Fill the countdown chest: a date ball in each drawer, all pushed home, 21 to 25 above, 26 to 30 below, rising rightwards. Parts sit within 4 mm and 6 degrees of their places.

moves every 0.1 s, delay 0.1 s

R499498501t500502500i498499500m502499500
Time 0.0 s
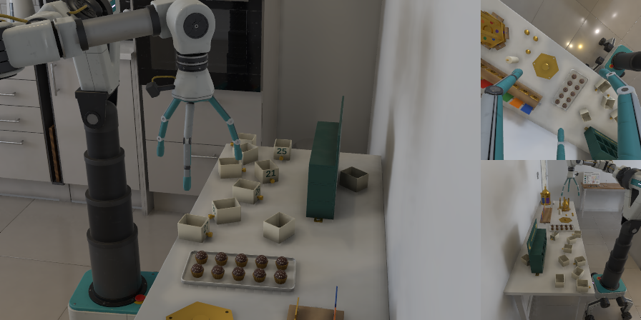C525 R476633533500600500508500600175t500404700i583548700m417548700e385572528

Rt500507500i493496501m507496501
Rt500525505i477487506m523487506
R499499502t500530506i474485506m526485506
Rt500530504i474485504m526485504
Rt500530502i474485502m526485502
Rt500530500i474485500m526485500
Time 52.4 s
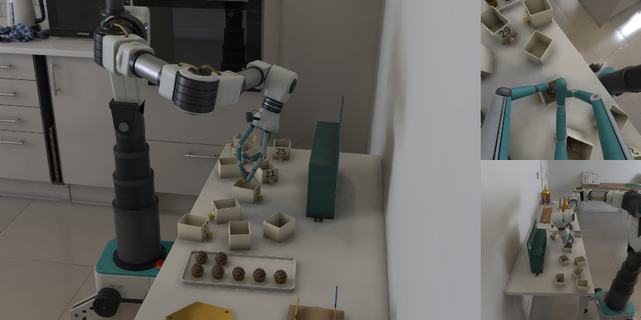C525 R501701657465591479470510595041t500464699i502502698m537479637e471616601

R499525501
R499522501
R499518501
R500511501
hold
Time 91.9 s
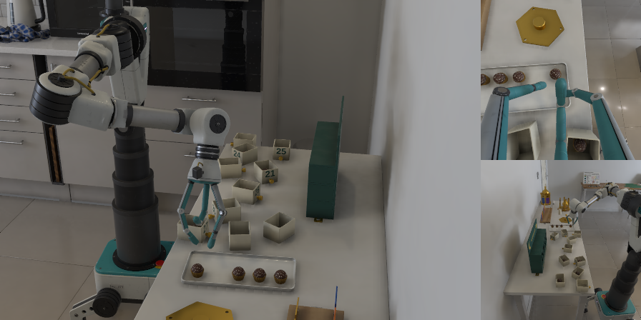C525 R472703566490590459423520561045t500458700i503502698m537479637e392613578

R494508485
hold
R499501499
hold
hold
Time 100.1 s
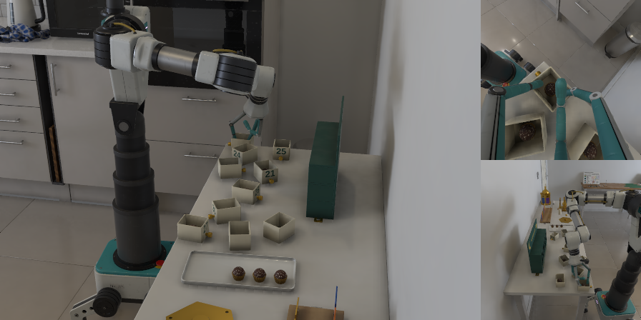C525 R504711743486591539599510511051t500450699i503497697m537479637e493615631

Rt500512502i501511503
Rt500510501i501513502
Ri501510501
Ri500503500
Ri500496499
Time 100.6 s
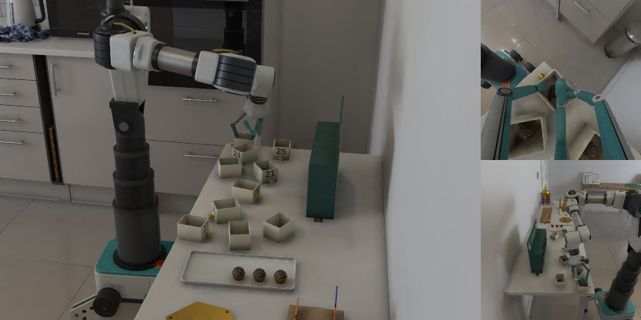C525 R504711743486591539599510511046t500463701i503508699m537479637e493615631

Ri500490497
Ri499486496
Ri499495499
Ri499502501
Ri500505502
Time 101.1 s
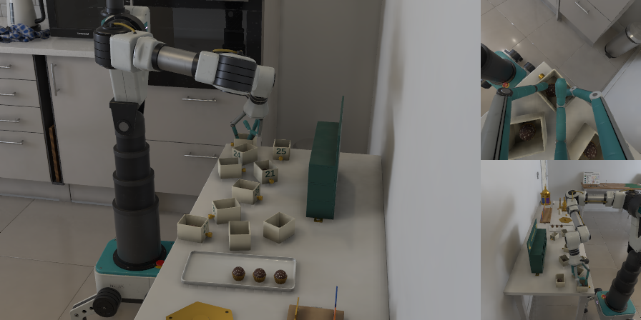C525 R504711743486591539599510511043t500462701i503497696m537479637e493615631

R500496501i500503501e500494500
R500489501
R500482501
R499478500
R499475492
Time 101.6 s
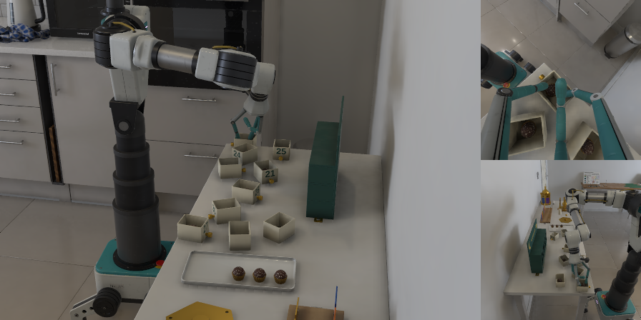C525 R504708743486591539599510511042t500462701i502501698m537479637e493612631

R500473479500498500500
R501474461500495501500
R502478442499492501500
R502484428499490502500e465488451
R503489421499489502500e461491451
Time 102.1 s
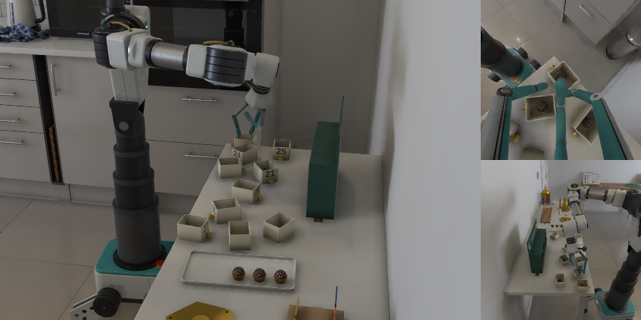C525 R505698729484591538598510517042t500462701i502501698m537479637e488606621

R502493419499488502500e460495455
R503495419499487502500e461498460
R503497419499485502500e462500464
R503498419499485502500e466500471
R502498419499484502500e468500475
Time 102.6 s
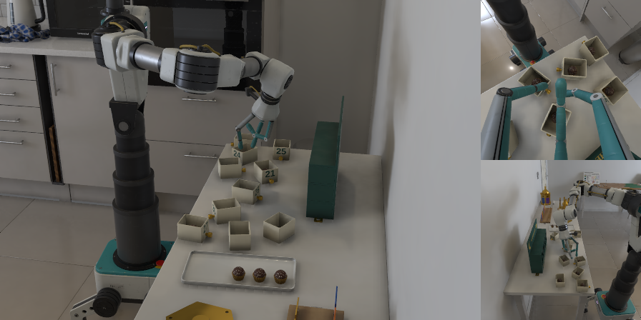C525 R507696694475591534593513534042t500462701i502501698m537479637e472604602

R502498419498484501500e470500478
R502499419498483501500e474502482
R503499419498483502500e478502485
R503498419498483502500e481501488
R503498420498483502500e485500491
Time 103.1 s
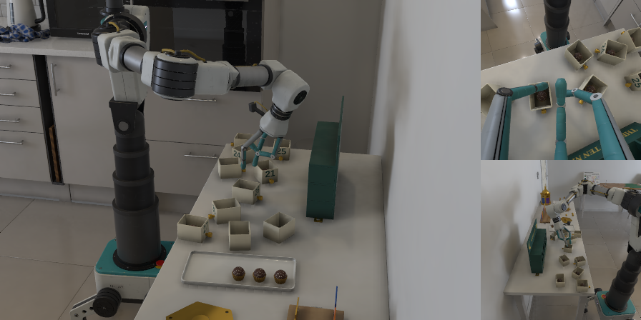C525 R508696660466590526583515555042t500462701i502501698m537479637e459604593

R503498420498483501500e488501493
R502499419498483501500e490503494
R503499419498484501500e493502496
R502498419498484501500
R502497419497484501500
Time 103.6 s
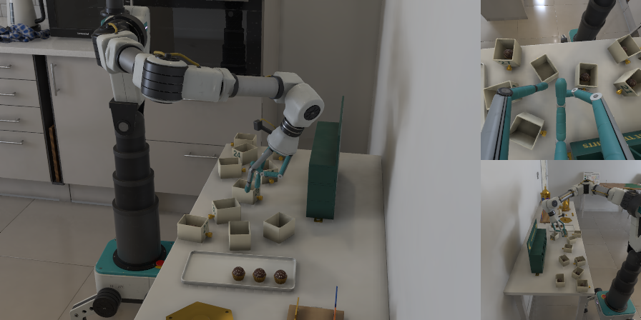C525 R510696625460590516567517572042t500462701i502501698m537479637e454605589

R501498420497485501500
R502499420498485501500e504503502
R502500420498486501500e508504504
R502501419498487501500e510506506
R502502419497487500500e516508508
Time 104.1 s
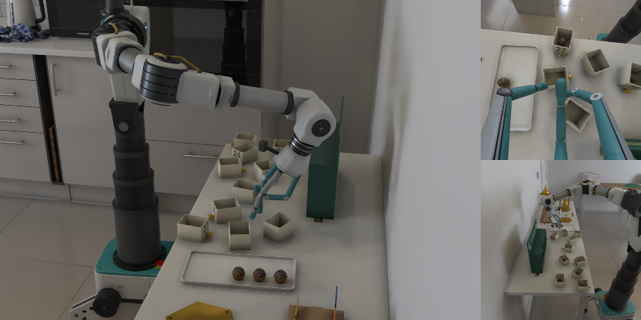C525 R512696590456590506551519584042t500462701i502501698m537479637e453606589

R501507422498489500500e520511512
R501512428498491500500e526514517
R500519443498494500500
R500523462498496500500
R500520481
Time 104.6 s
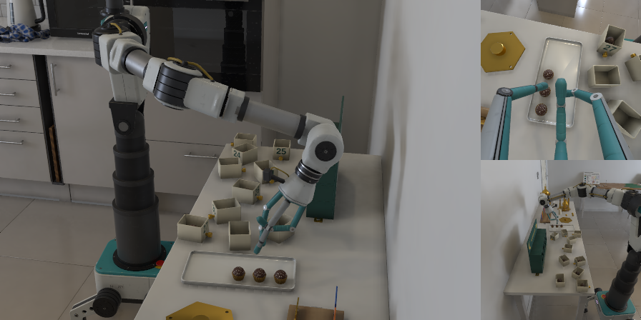C525 R513701559455589499540520590042t500462701i502501698m537479637e461610594

R499512493
hold
hold
hold
hold
hold
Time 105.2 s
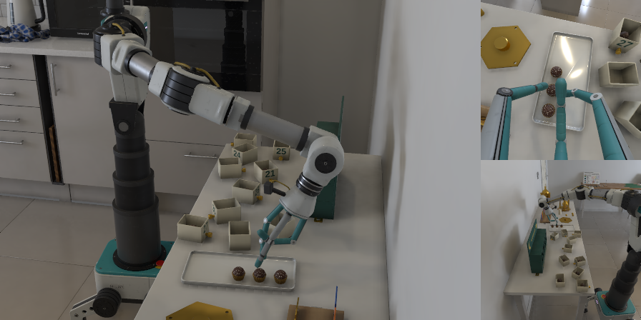C525 R513706555455589498538521590042t500462701i502501698m537479637e465614596

hold
hold
R497497503
hold
hold
R498498502
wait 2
R497505500
R496511498500500499500
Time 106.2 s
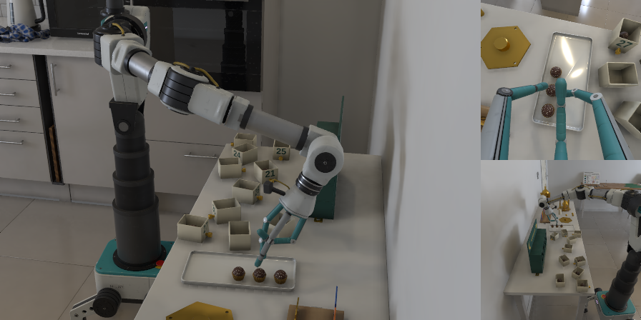C525 R513705556455590498538521590042t500462701i502501698m537479637e464614596

R496516497
R497517498
R498516499
R498513501
R498508502
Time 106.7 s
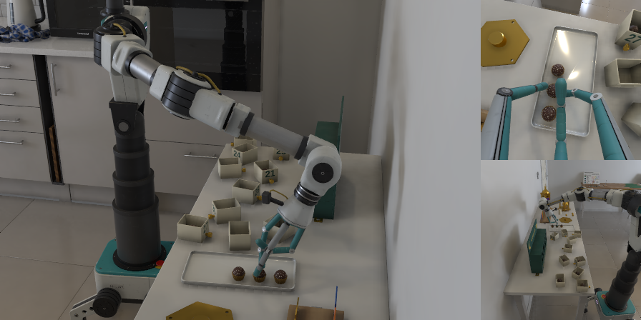C525 R513712554456590498539521590042t500462701i502501698m537479637e466617597

hold
R498501502i501500501
hold
Ri501499500
hold
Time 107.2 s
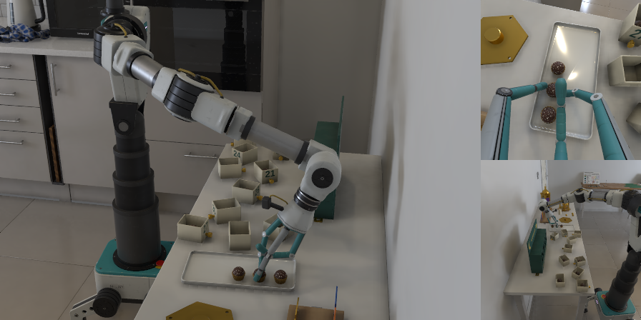C525 R513714554456590498539521590044t500461701i503502698m537479637e467619598

Rt500509498i500497499
Rt500512497i499497499
Rt500514496i498496498
Ri497494498
Ri495491497
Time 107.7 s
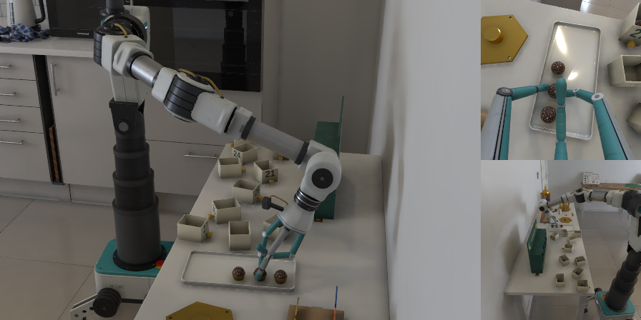C525 R513714554456590498538521590042t500466699i504505698m537479637e467619598

Rt500505500i494487496
Rt500502501i493484495
hold
hold
hold
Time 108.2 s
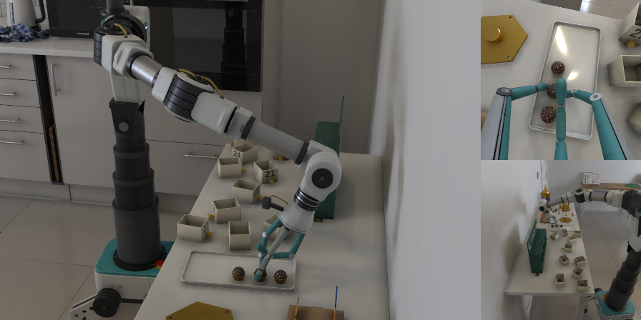C525 R513714554456590498538521590040t500463700i500500697m537479637e467619598

R497491502
R497483504500501500500
R494472511500508499500
R491465520501517499500
R485465535502529499500e472477481
